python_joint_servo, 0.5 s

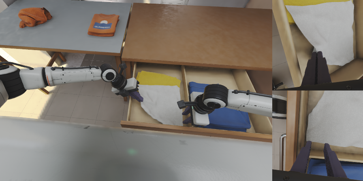R joints 60 55 -96 121 56 -74 -17, 333 -225 88, 3 -2 -100, 100 -2 3, 33. L joints 59 33 -93 91 84 -43 50, 420 10 76, -1 -55 -84, -1 -84 55, 2. Torso joints 371. Base. Head 6 60. Camera 136 6 668, 50 5 -87, 10 -100 0
right.servo_j([1.045, 0.964, -1.678, 2.106, 0.981, -1.285, -0.300])
right.gripper.move(0.033)
left.servo_j([1.022, 0.578, -1.623, 1.584, 1.470, -0.757, 0.868])
left.gripper.move(0.002)
torso.move(0.371)
base.move(0.000, 0.000, 0.000)
head.move(0.098, 1.050)

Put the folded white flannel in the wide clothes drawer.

right.servo_j([1.106, 0.818, -1.644, 1.780, 1.160, -1.245, -0.510])
right.gripper.move(0.043)
left.servo_j([1.021, 0.577, -1.624, 1.583, 1.470, -0.757, 0.867])
left.gripper.move(0.003)
